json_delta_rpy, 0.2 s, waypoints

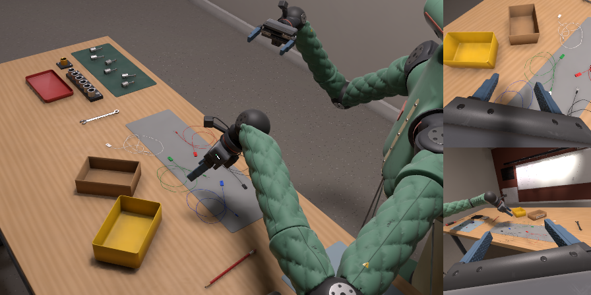R 604 -178 1104, 29 96 -7, 95 -28 10, 110. L 683 334 963, 65 11 -75, -9 -97 -22, 75. Camera 384 1343 1857, 18 -77 -61, -97 -25 3

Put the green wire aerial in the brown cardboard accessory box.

{"right": {"position": {"x": 1.2, "y": 0.0, "z": -0.3}, "rotation": {"roll": 0.0, "pitch": -0.1, "yaw": 0.0}}, "left": {"position": {"x": 30.7, "y": -44.6, "z": -10.6}, "rotation": {"roll": -3.2, "pitch": 6.7, "yaw": -1.1}, "grip": 0.58}}
